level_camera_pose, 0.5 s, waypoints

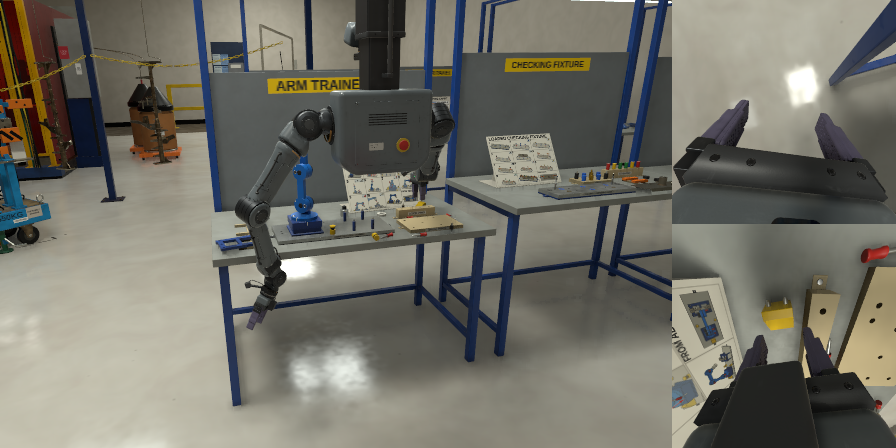R 425 609 2319, 2 100 1, 46 0 -89, 52. L -339 937 1617, -42 88 -19, 16 28 95, 94. Base. Camera 1456, 0 31 95, 100 2 0
R606652830502600501546500411052 L415734654458588481516528595094 B500500500

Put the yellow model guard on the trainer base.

R608656832501600501543500410052
